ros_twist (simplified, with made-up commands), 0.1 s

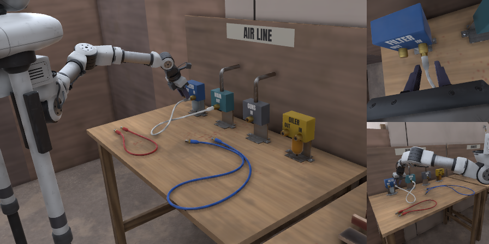R 985 -12 136, 49 -3 -87, -28 -95 -12, 32. Camera -365 -1060 680, 73 58 -37, 60 -80 -8

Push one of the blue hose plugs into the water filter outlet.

twist: {linear: {x: -0.155, y: -0.105, z: 0.067}, angular: {x: -0.17, y: 0.02, z: 0.98}}
gripper: {position: 0.032}
